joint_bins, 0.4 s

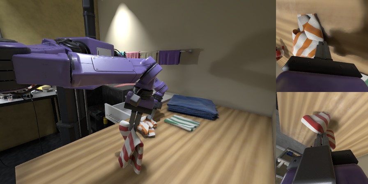R joints 65 79 107 124 -49 -120 -9, 369 -317 988, -23 -3 -97, 97 8 -23, 8. L joints 68 34 84 95 -63 -77 37, 413 36 854, -29 -33 -90, 58 68 -44, 3. Torso joints 829. Base. Camera 450 -720 1230, -15 95 -26, 99 16 1

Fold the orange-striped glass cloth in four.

128 128 128 128 128 128 128 14 114 109 143 66 196 82 66 14 128 128 128 128
